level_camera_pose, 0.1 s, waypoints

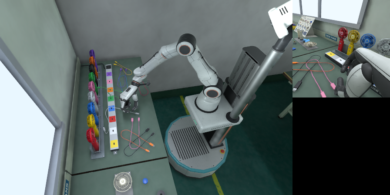R -123 1056 740, 9 87 -49, -81 -22 -54, 6, tips 24 47 155, 25 87 156, 9 61 105, -14 57 94, -30 56 84. Base. Camera 1137, -1 77 64, 100 1 0
R469764435509587451419478446006t500500500i500500500m500500500r500500500l500500500 B500500500

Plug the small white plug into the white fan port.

R470766438519590460433482428007
